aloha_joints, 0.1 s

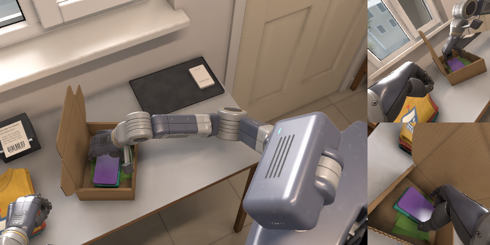R joints 15 58 -59 84 33 -77 12, 582 -13 60, 12 -13 -98, 81 58 2, 54, tips 15 0 125, 15 94 126, 6 44 74, -10 40 66, -22 40 58. L joints 59 65 -62 80 103 -67 -41, 566 223 148, 16 -40 -90, -59 69 -41, 0, tips 15 -43 124, 21 -53 126, 4 -52 125, -13 -51 122, -28 -53 110. Torso joints 470. Base. Camera 42 340 1142, 33 -46 -83, -81 -58 0
[1.031, 1.132, -1.075, 1.390, 1.806, -1.178, -0.724, 0.00, 0.015, -0.043, 0.124, 0.021, -0.053, 0.126, 0.004, -0.052, 0.125, -0.013, -0.051, 0.122, -0.028, -0.053, 0.110, 0.257, 1.008, -1.030, 1.462, 0.574, -1.349, 0.202, 0.56, 0.015, 0.000, 0.125, 0.015, 0.094, 0.126, 0.006, 0.044, 0.074, -0.010, 0.040, 0.066, -0.022, 0.040, 0.058, 0.470, 0.000, 0.000, 0.000]

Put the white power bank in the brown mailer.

[1.032, 1.132, -1.075, 1.391, 1.805, -1.177, -0.723, 0.00, 0.015, -0.046, 0.123, 0.021, -0.051, 0.125, 0.004, -0.052, 0.125, -0.013, -0.051, 0.122, -0.028, -0.053, 0.110, 0.288, 1.038, -0.995, 1.555, 0.610, -1.451, 0.207, 0.56, 0.015, -0.001, 0.125, 0.016, 0.094, 0.126, 0.006, 0.044, 0.074, -0.010, 0.040, 0.066, -0.022, 0.040, 0.059, 0.470, 0.000, 0.000, 0.000]
